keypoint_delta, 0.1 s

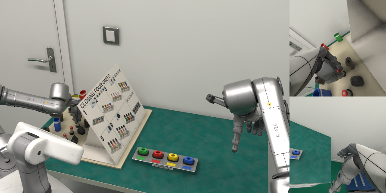R 307 641 842, 0 100 0, 68 0 73, 104, tips 9 -10 133, 25 112 135, 7 113 135, -11 113 131. L -325 907 1341, 0 100 0, -19 0 -98, 5, tips 16 -37 134, 26 -56 136, 7 -60 135, -11 -44 70. Base. Camera 959, 0 50 86, 100 0 0

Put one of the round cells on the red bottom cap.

R500500500t500500500 L497477498500499506498499496t501490498i499504499m500505497r500500497 B500500500
